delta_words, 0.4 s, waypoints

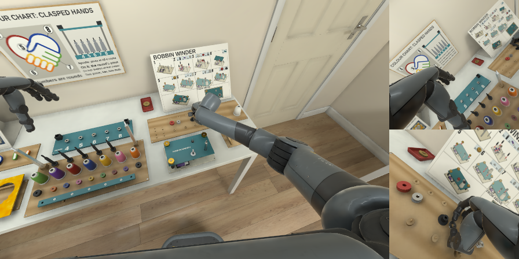R 18 645 586, 0 100 0, -31 0 95, 7, tips 17 29 108, 25 61 109, 6 44 70, -13 40 62. L -435 321 318, -1 100 0, 9 0 -100, 96, tips 17 13 122, 29 -106 123, 6 -107 125, -18 -107 121. Base. Head -5 52. Camera 645, 0 79 62, 100 0 0

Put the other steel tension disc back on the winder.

R up 4 tipaway 0 close 7t501504499i500496499m500500495r500501497 L away 1 B500500500 E499500
